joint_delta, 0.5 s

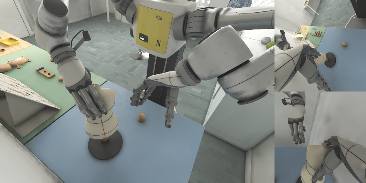R joints 128 22 -128 73 -150 -32 -57, 640 155 269, -19 32 -93, 47 86 20, 101, tips 9 -7 134, 25 109 135, 7 110 135, -11 110 131. L joints 114 91 -122 105 -39 48 82, 561 313 270, 40 7 -91, 14 98 13, 104, tips 9 9 133, 25 -112 135, 7 -112 135, -11 -112 131. Torso joints 599. Base. Camera 811 430 602, -59 -43 -68, -62 78 5

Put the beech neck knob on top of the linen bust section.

R575552483543496484510501t499500500i500500500m500500500r500501500 L501501500502499500501500t500500500i500500500m500500500r500500500 B500500500
